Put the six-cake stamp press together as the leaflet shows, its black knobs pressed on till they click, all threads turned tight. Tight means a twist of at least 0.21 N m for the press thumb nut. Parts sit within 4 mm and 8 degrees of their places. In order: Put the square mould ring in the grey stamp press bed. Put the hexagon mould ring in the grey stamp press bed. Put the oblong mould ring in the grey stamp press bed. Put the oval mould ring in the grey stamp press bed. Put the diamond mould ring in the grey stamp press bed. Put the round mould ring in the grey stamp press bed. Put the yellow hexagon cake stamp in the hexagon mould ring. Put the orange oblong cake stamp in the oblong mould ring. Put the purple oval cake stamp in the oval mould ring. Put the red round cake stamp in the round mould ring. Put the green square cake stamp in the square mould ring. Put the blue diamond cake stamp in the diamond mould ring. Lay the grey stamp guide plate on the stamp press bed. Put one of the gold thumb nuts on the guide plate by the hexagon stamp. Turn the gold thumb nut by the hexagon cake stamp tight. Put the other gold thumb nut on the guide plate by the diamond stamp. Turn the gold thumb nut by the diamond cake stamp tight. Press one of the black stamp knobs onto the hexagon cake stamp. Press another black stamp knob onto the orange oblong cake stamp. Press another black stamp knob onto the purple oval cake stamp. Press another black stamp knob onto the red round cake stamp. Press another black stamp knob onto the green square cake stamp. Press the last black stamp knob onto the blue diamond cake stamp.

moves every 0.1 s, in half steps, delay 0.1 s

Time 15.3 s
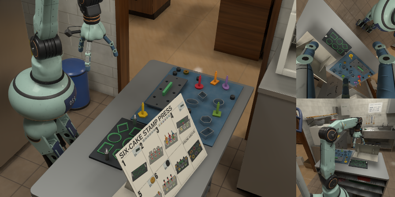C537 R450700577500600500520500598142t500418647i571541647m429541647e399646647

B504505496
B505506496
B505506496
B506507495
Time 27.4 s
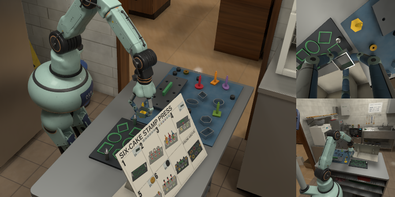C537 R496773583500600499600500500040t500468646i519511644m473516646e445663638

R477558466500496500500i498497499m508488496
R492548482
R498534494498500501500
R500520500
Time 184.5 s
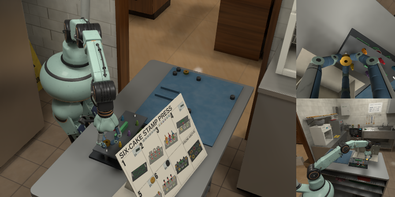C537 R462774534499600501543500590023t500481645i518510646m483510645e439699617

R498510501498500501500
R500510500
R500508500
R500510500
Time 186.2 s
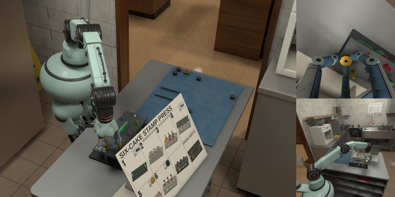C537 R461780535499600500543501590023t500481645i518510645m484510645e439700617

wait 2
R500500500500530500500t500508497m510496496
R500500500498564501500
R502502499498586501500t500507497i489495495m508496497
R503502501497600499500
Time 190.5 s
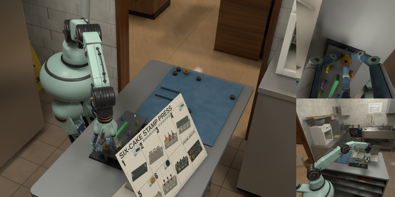C537 R461781535499600500409499541031t500477645i521512646m480513646e439700617

R500500500502398499500m498500501
R500500500502396499500i501501500m498500500
R500500500500398500500
R500500500500400500500t500499500
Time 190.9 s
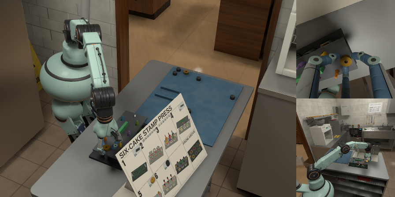C537 R461781535500600501403500474034t500475646i522513646m478513646e439700617

R500500500500398500500
R500500500500396500500
R500500500502398499500
R500500500502396499500
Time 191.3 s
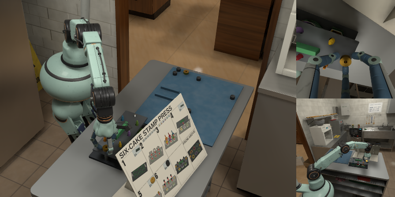C537 R461780535500600500449500414035t500474646i522513646m478513646e439699617

R500500500500398500500
R500500500500398500500
R500500500500398500500
R500500500500396500500
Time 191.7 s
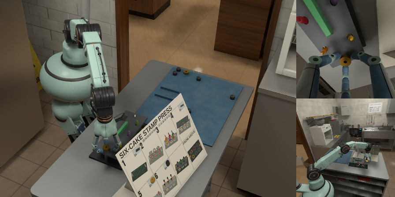C537 R461781535500600500524500403035t500474646i522513646m478513646e439700617

R500500500500398500500
R500500500501398502500
R500500500501396502500
R500500500500398500500
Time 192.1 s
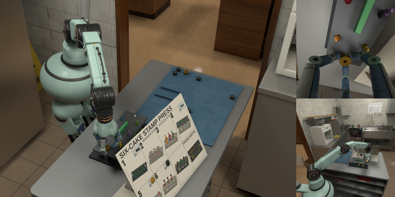C537 R461780535499600500590501456035t500474646i522513646m478513646e439700617

R500500500500398500500
R500500500500398500500
R500500500501398502500
R500500500501398502500
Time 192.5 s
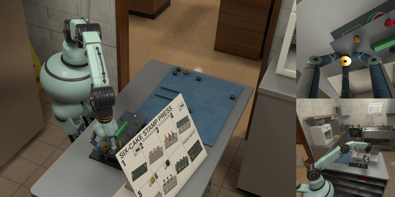C537 R461780535500600500597500522035t500474646i522513646m478513646e439700617

R501500502502396499500
R500500500502398499500
R500500500500400500500
R500500500500410500500
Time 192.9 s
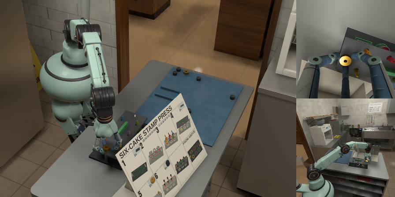C537 R461781535500600501546499589035t500474646i522513646m478513646e439700617

R500500500500426500500
R500502500500458500500
R500500500
hold
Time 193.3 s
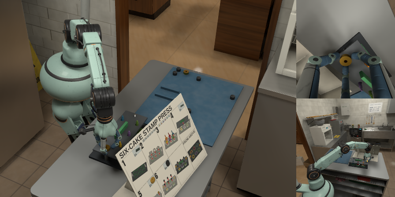C537 R461781535500600501512499599035t500474646i522513646m478513646e439700617

hold
R500500500500504500500t500504500i496498500m504498500
R500500500500508500500
R500500500500510500500i496498500
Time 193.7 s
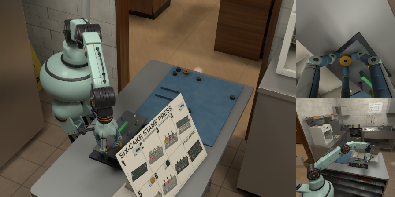C537 R461781535500600501515499599030t500477646i520512646m480511646e439700617

R500500500500512500500t500501500i499499500m501500500
R500500500500514500500t500504499i495497498m505497498
R500500500500522500500t500506498i492495497m507496497
R500500500500544500500t500503499i495497498m504498499
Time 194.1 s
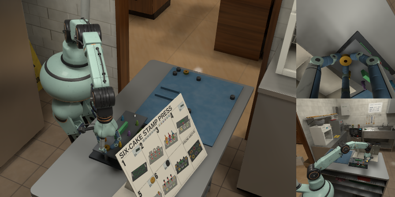C537 R461781535500600501524499597026t500479646i518510646m482510646e439700617

R500500500500566500500t500503499i495498498m503498499
R500500500500586500500t500504498i494497497m504497498
R500500500498602501500t500505498i493497497m506496497
R500500500498610501500t500506498i492496497
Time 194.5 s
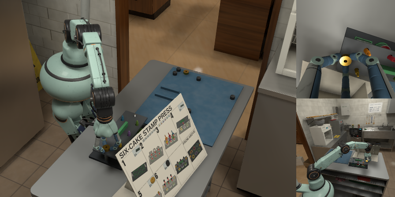C537 R461781535500600500578500562025t500479646i518510646m483510646e439700617

R501500502500610500500t500506498i491496496m507496497
R501500502500608500500t500507497i490495495m508495496
R500500500500608500500t500508497m509495496
R501500502500610500500i491495496
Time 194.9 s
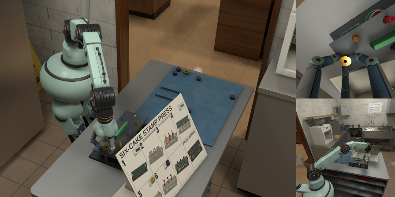C537 R461781535499600500599501485024t500479646i517510646m483509645e439700617

R501500502499610498500m509496496
R501500502499610498500
R501500502500610500500
R503500501500608500500
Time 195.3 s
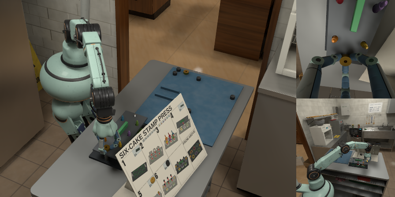C537 R461781535500600500556501417024t500480646i517510646m483510646e439700617

R503500501500608500500
R503500501500610500500
R503500501500608500500
R503500501498608501500
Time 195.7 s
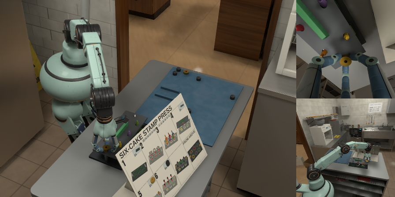C537 R461781535499600501477501403024t500480646i517510646m483510646e439700617

R502500499498610501500
R502500499499608498500
R502500499499610498500
R502500499498608501500
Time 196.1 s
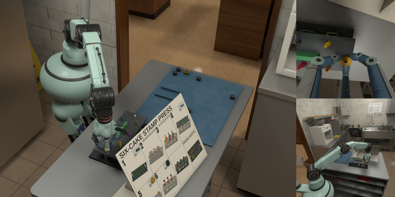C537 R461781535500600501418500442024t500480646i517510646m483510646e439700617

R502500499498608501500
R502500499500610500500
R502500499500610500500
R502500499500610500500
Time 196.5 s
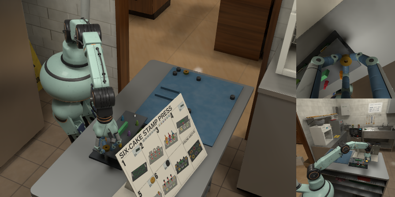C537 R461781535499600501405499531024t500480646i517510646m483510646e439700617

R502500499498606501500
R500500500498594501500
R500500500500578500500
R500500500500544500500
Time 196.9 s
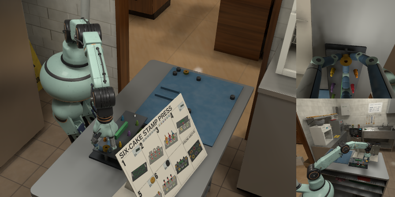C537 R461781535499600500443499582024t500480646i518510646m483510645e439700617

R500500500500516500500
hold
hold
Rt500505498i492496496m506496497
R500498500500498500500t500502499i497498499m502499499
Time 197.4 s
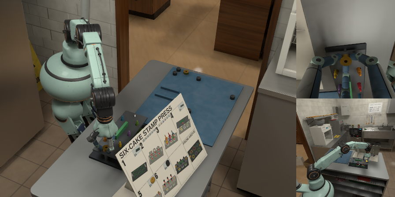C537 R461781535499600501454499589024t500480646i518510646m483510645e439700617

R500498500500494500500t500499500i501500500m499501500
R500498500500484500500t500497500i503502500m497502500
R500500500500460500500t500497500
R500500500500438500500m498501500
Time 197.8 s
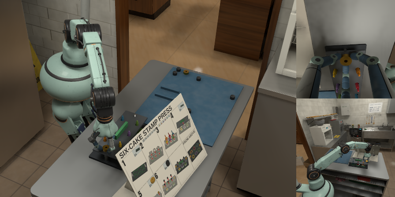C537 R461781535499600500441499580029t500477646i520512646m481512646e439700617

R500500500500418500500t500498500i502501500
R500500500500404500500t500498500m498501500
R500500500500400500500m498501500
R500500500502398499500m498501501
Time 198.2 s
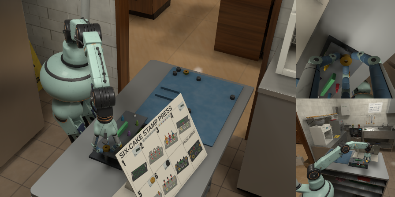C537 R461781535499600500403499524034t500475646i522513646m479513646e439699617

R500500500502398499500t500499501
R500500500500398500500
R500500500500398500500
R500500500500398500500
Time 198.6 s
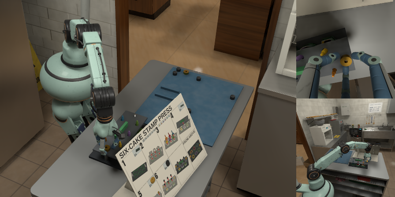C537 R461781535500600500409500458035t500474647i522513646m478513647e439700617

R500500500500398500500
R500500500500398500500
R500500500502398499500
R500500500503396501500
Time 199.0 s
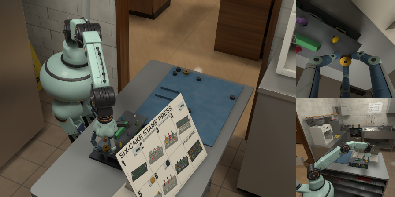C537 R461781535500600500464500407035t500474647i522513646m478513647e439699617

R500500500500398500500
R500500500500398500500
R500500500500398500500
R500500500500398500500
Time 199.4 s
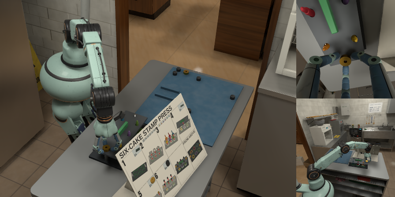C537 R461781535500600500548500412035t500474647i522513646m478513647e439700617

R500500500500398500500
R500500500500398500500
R500500500501396502500
R500500500501396502500
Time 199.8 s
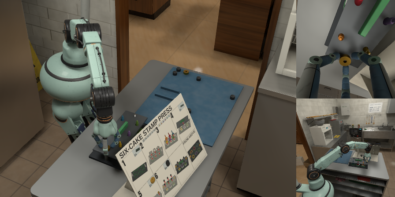C537 R461781535500600500596500471035t500474647i522513646m478513647e439700617

R500500500500398500500
R500500500500398500500
R500500500500398500500
R500500500500398500500
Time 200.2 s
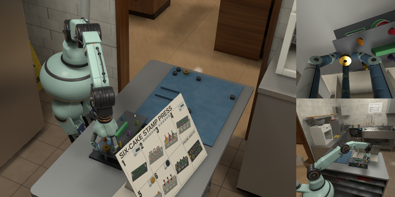C537 R461781535500600500589500546035t500474647i522513646m478513647e439699617

R500500500501398502500
R500500500501400502500
R500500500500410500500
R500500500500426500500
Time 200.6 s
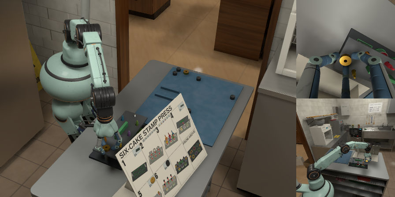C537 R461781535499600500541500591035t500474647i522513646m478513647e439700617

R500500500500458500500
hold
R500500500500498500500
hold
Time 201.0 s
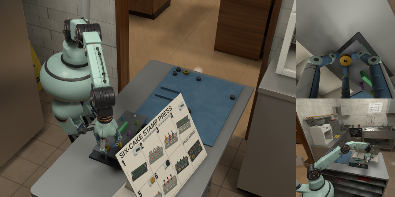C537 R461781535500600500516500599035t500474647i522513646m478513647e439700617

hold
R500500500500506500500t500506500i496498500m504497500
R500500500500510500500
R500500500500510500500m504497500
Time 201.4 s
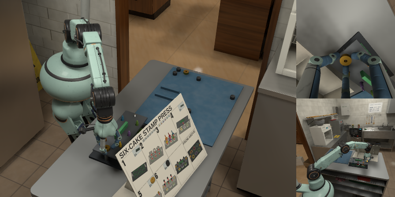C537 R461781535500600500519500598029t500478647i520511646m480512647e439700617

R500500500500510500500t500503499i497498499m503498499
R500500500500514500500t500506497i494496497m506496497
R500500500500522500500t500508496i490495495m509495495
R500500500500542500500i491495496m508495496
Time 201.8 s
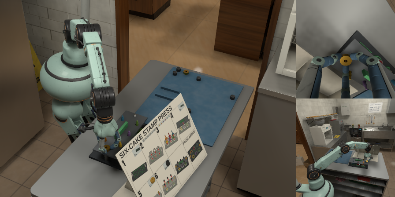C537 R461781535500600500528500596025t500480647i519510646m483510646e439700617

R500500500500566500500t500508497i490495496m508495496
R501498502500588500500
R501498502500600500500
R501500502500606500500
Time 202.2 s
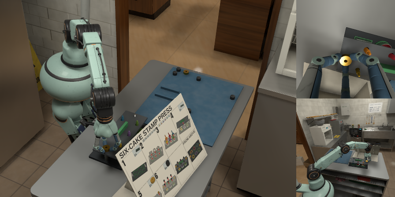C537 R461781535499600500574500568024t500480646i518510646m483509645e439700617

R501500502500610500500
R501500502500610500500
R501500502500608500500
R501500502500608500500
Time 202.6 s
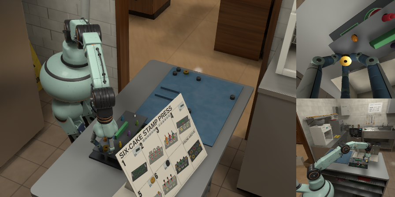C537 R461781535499600501598501482024t500480646i517510646m483509645e439700617

R501500502498608501500
R503500501497608499500
R503500501499608498500
R503500501500608500500
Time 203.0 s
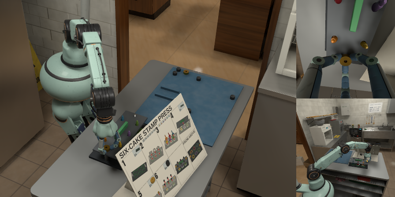C537 R461781535500600500562500421024t500480646i517510646m482509646e439700617

R503500501500608500500
R503500501499608498500i492494496m509497496
R503500501499608498500
R504500499500608500500
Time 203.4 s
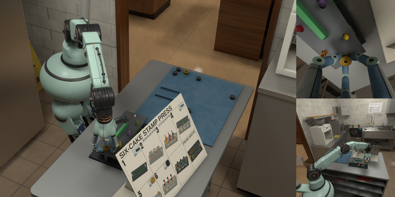C537 R461781535500600501486500401024t500481646i517510646m482510646e439700617

R504500499500610500500
R504500499498610501500
R502500499498608501500
R502500499500608500500
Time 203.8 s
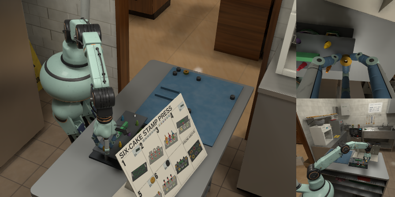C537 R461781535499600501412500452024t500481646i518510646m483510646e439700617

R502500499500608500500
R502500499498608501500
R502500499498606501500
R501500497500608500500
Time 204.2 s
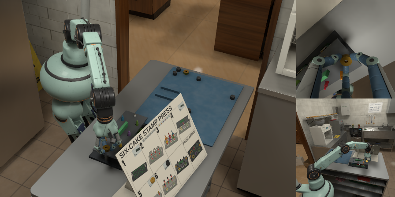C537 R461781535499600500405499531024t500481646i518510646m483511645e439700617

R499500498500608500500
R500500500498596501500
R500500500498578501500
R500500500500546500500i490494495m507494497
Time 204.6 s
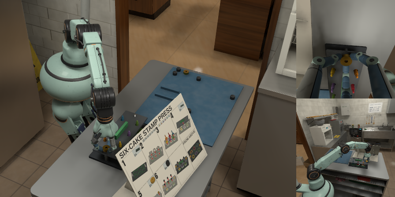C537 R461781535499600500448500586024t500481646i518510646m484511645e439700617

hold
hold
hold
R500498500t500503499i495497498m504498499
Rt500501500i500500501m500501500
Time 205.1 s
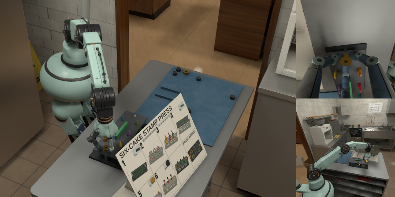C537 R461781535499600500454499589024t500481646i518510646m483510646e439700617

R500498500500494500500t500498500i502501500m498501500
R500498500500482500500t500496500i503502500m496502500
R500500500500458500500i503502499
R500500500500434500500m498501500
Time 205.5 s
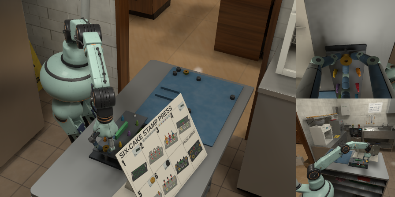C537 R461781535499600500440499580031t500477647i521512646m480512646e439700617

R500500500500412500500t500497500i501500500
R500500500500398500500m499501500
R500500500502392499500i500500501
R500500500502392499500
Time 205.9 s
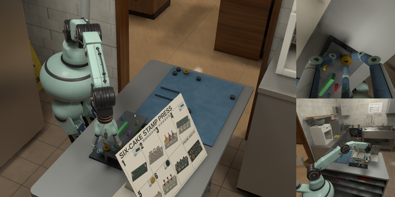C537 R462781535500600501402499521034t500474647i522512646m479513646e439700617

R500500500500388500500m499500500
R500500500500390500500
R500500500500392500500
R500500500500392500500
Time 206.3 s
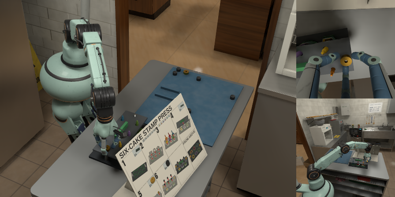C537 R462781535499600500413500450035t500474647i522513647m478513646e439700617

R500500500500390500500
R500500500502390499500
R500500500502390499500
R500500500500390500500
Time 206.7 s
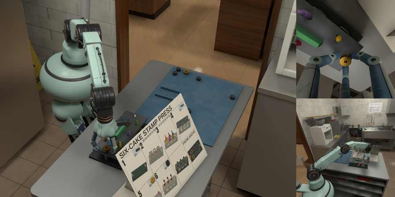C537 R462781535500600501488501401035t500474647i522513647m478513646e439700617

R500500500500390500500
R500500500501390502500
R500500500501390502500
R500500500500392500500
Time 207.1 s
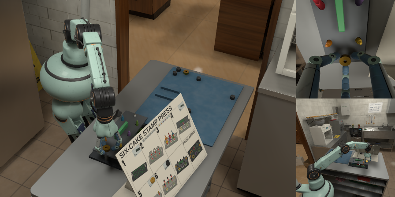C537 R461781535499600500558501418035t500474647i522513647m478513646e439700617

R500500500500390500500
R500500500500390500500
R500500500502392499500
R500500500502390499500
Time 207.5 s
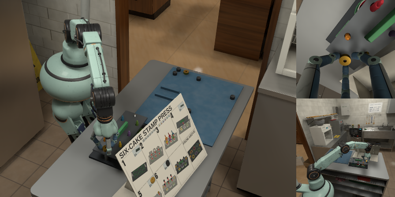C537 R461781535500600501600500497035t500474647i522513647m478513646e439700617

R500500500500390500500
R500500500498392501500
R500500500500392500500
R500500500501394502500
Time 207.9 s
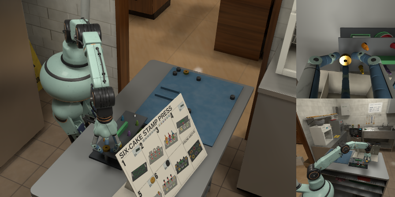C537 R461781535500600501569500572035t500474647i522513647m478513646e439700617

R500500500500404500500
R500500500500422500500
R500500500500456500500
R500500500500486500500
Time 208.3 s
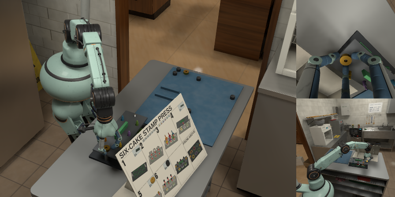C537 R461781535500600501520500598035t500474647i522513647m478513646e439700617

hold
hold
R500500500500506500500t500505500i495497500m503498501
R500500500500510500500
